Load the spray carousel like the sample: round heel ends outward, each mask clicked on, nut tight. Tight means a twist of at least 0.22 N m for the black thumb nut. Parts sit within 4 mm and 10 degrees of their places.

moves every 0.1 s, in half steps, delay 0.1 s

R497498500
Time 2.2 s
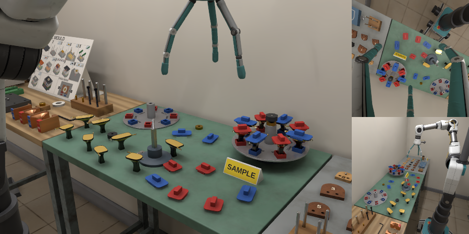C521 R515542441500600500432500574175t500404700i583548700m417548700e492454356

hold
R498496496
R501494493
R505492485501500498500
R510490479e494508474
R512488474504498498500e490508465
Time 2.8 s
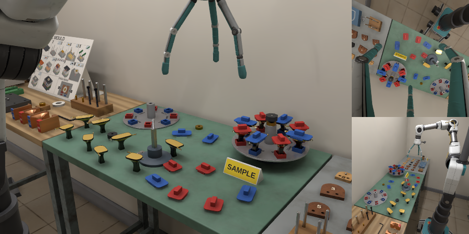C521 R516542440500600500432500574175t500404700i583548700m417548700e492454355

R516484466e487510460
R518482460505496497500e486514451
R521482454505496497500e485518447
R521484447507496498500e484524442
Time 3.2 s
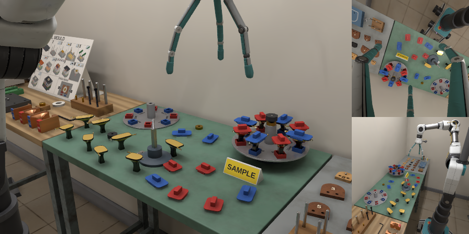C521 R519540435501600502432499573175t500404700i583548700m417548700e490455350

R523484443507494498500e482528438
R521486439508492499500e481532433
R521488436508492499500e479536432
R519492435510490501500e479544429
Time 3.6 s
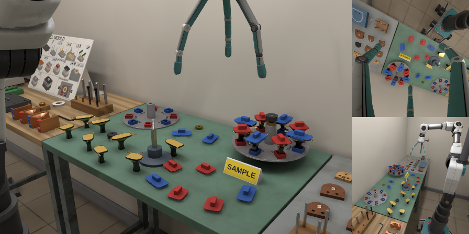C521 R523538427502600506430497571175t500404700i583548700m417548700e486458340

R516496435510488501500e480550428
R513502435511486502500e482558429
R511506438513484500500e483564430
R507512443514480502500e486572433
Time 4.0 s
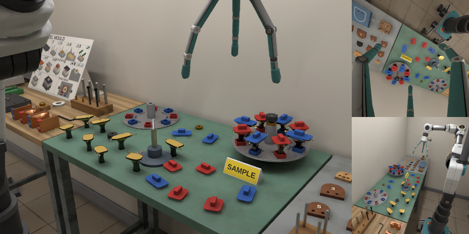C521 R526537417500599513426492566175t500404700i583548700m417548700e483465329

R505516449516476503500e491578437
R501522456516474503500
R499528465516470503500
R494532476517468502500e505592457
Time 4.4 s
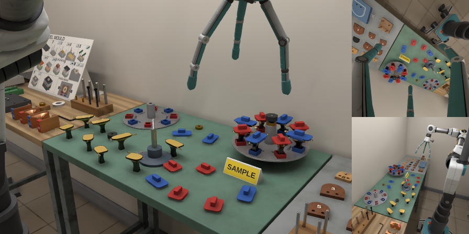C521 R527539409497598521419485556175t500404700i583548700m417548700e481476319

R490534487517464502500e510596464
R489536498518460500500e516602472
R485538508518456500500e521600481
R483536520518452497500e528594495
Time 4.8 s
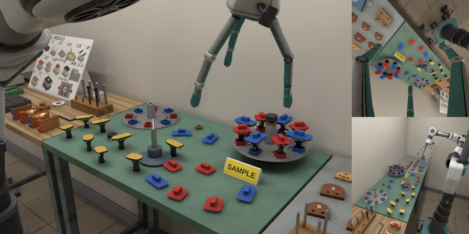C521 R526545406491595529410480539175t500404700i583548700m417548700e482490313

R481534531518448497500e533586505
R481532541517446496500e539580515
R478528550516444493500e543572524
R476522556515442492500e546564529
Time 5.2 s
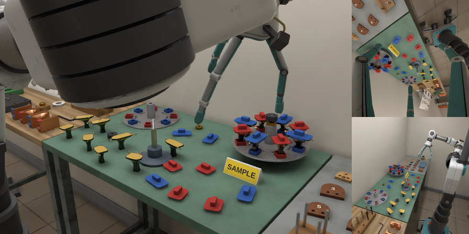C521 R524550410484592536403478512175t500404700i583548700m417548700e487505313

R475516560515440489500e550552537
R472512563513438488500
R474506564510438485500
R474502564509438484500
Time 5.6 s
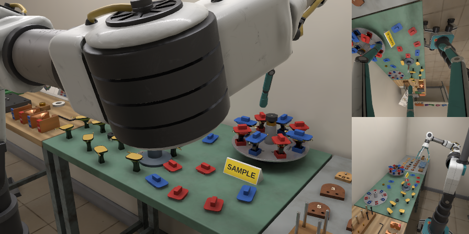C521 R520554419477590537404484479175t500404700i583548700m417548700e494514319

R474496564507438482500
R475494560506438481500
R476490556504440480500e547504562
R479486553503442479500
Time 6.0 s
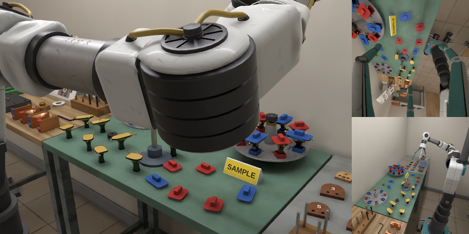C521 R516554428473591532415493448175t500404700i583548700m417548700e504520329

R480482548500444476500e535462551
R481480544497444476500
R484478537494448476500
R487476531494450476500
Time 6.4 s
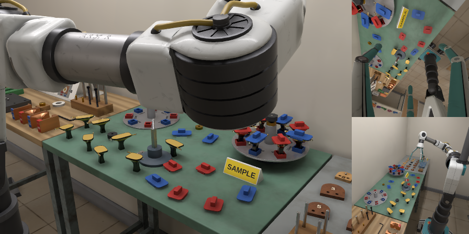C521 R514553436475594524435502424175t500404700i583548700m417548700e510517339

R491476526493454478500
R495474522493458478500
R496474517491462479500
R497474513491464479500
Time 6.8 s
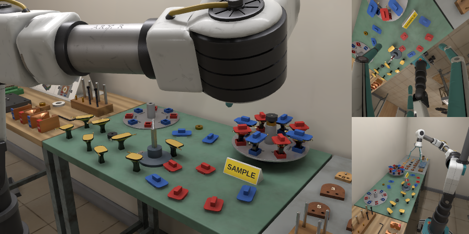C521 R513550439482597515457506410175t500404700i583548700m417548700e515514348

R498474511490468481500
R499476507492472482500
R500476506490476484500
R500478503492478485500
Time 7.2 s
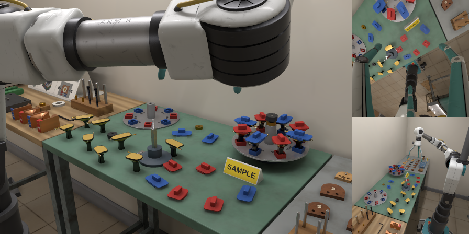C521 R514546441490599508474505404175t500404700i583548700m417548700e518512355

R500480503492480488500
R502482501493484489500
R500484500494488492500
R500488500495490493500e469388460
